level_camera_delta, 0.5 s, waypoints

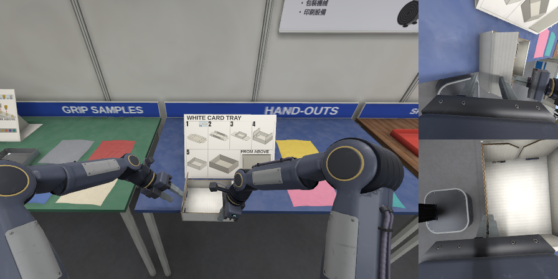R 44 679 409, -35 94 0, 1 0 100, 2. L -131 629 464, 62 78 6, 78 -62 -5, 50. Base. Camera 1511, 0 61 80, 100 0 0

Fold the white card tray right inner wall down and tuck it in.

R500501500500499499498 L513502501496499506501 B500500500
